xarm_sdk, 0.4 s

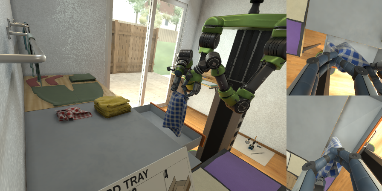R 481 -140 1097, 16 0 -99, -85 -51 -14, 0, tips 0 -4 143, 12 -3 143, -12 2 146. L 480 -31 1096, 16 0 -99, 15 -99 3, 0, tips 0 8 143, 12 -1 145, -12 -1 145. Base. Camera 1218 458 1382, -59 -72 -36, -80 59 12
right.set_servo_cartesian([481.5, -140.1, 1097.0, -171.9, -4.7, -59.6])
right.set_gripper_position(0)
right.move_thumb(0.0, -4.1, 142.5)
right.move_index(11.5, -2.7, 143.4)
right.move_middle(-11.5, 2.2, 145.7)
left.set_servo_cartesian([480.1, -30.8, 1096.3, 178.3, -9.0, 9.1])
left.set_gripper_position(0)
left.move_thumb(0.0, 7.8, 143.5)
left.move_index(11.5, -0.6, 145.1)
left.move_middle(-11.5, -1.3, 145.5)
base.move(0.0, 0.0, 0.0)

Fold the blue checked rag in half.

right.set_servo_cartesian([494.3, -142.5, 1053.1, -175.1, -3.0, -60.1])
right.set_gripper_position(1)
right.move_thumb(0.0, 20.2, 126.7)
right.move_index(11.5, -18.8, 133.3)
right.move_middle(-11.5, -20.8, 132.2)
left.set_servo_cartesian([494.3, -32.6, 1052.4, 178.7, -5.3, 8.3])
left.move_thumb(0.0, -19.2, 126.7)
left.move_index(11.5, 20.3, 131.8)
left.move_middle(-11.5, 20.7, 131.9)
